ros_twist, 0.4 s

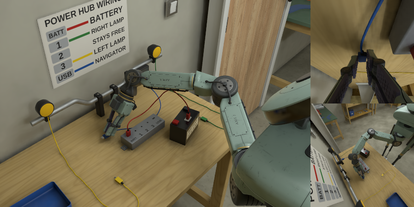R 832 67 897, 4 61 -79, -100 6 0, 17. Camera 19 647 1823, 54 -57 -62, -72 -69 0

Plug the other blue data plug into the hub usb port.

twist: {linear: {x: -0.018, y: -0.039, z: 0.187}, angular: {x: -0.23, y: -0.56, z: 0.34}}
gripper: {position: 0.000}
